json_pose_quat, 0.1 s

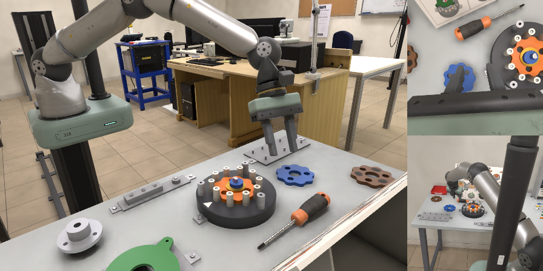R 697 342 99, 43 -14 -89, -34 -94 -2, 40. Base. Camera 1055 -118 389, -76 51 -40, 58 81 -6
{"arm": {"position": [0.697, 0.342, 0.099], "rotation": [0.031, 0.958, -0.172, 0.228], "gripper": 0.040}, "base": [0.000, 0.000, 0.000]}

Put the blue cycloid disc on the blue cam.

{"arm": {"position": [0.706, 0.386, 0.075], "rotation": [0.033, 0.952, -0.117, 0.282]}}
